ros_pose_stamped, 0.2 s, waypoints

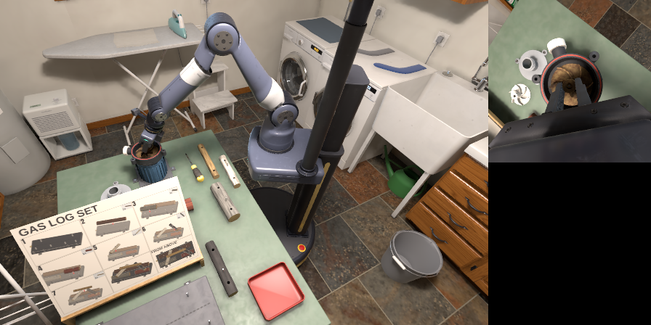R 599 92 959, 42 -4 -91, -10 -99 -1, 24. Base. Camera 197 848 1724, 0 -68 -74, -100 -4 5
pose: {position: {x: 0.5989, y: 0.0923, z: 0.9593}, orientation: {x: 0.976, y: -0.051, z: 0.214, w: 0.007}}
gripper: {position: 0.0236}
base: {forward: 0.0000, left: 0.0000, turn_left: 0.000}

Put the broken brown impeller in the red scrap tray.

pose: {position: {x: 0.5999, y: 0.0921, z: 0.9664}, orientation: {x: 0.975, y: -0.051, z: 0.214, w: 0.007}}
gripper: {position: 0.0002}
